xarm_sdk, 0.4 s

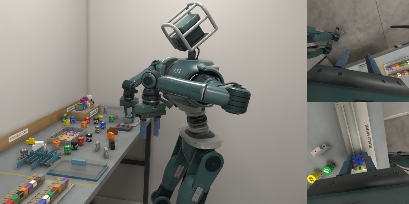R 251 -417 932, -11 -24 -96, -89 45 -1, 35. L 327 370 1080, -1 0 -100, 90 43 -1, 50. Base. Camera 612 1418 1457, -26 -94 -23, -97 26 4
right.set_servo_cartesian([251.3, -417.1, 931.6, -179.5, -15.6, -116.6])
right.set_gripper_position(269)
left.set_servo_cartesian([327.1, 370.4, 1080.0, -179.5, -0.5, 115.5])
left.set_gripper_position(385)
base.move(0.0, 0.0, 0.0)

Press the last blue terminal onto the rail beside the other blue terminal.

right.set_servo_cartesian([250.7, -417.7, 933.7, -179.9, -15.4, -116.5])
right.set_gripper_position(385)
left.set_servo_cartesian([326.6, 370.2, 1080.0, -179.5, -0.4, 115.5])
base.move(-0.1, -0.1, 0.0)
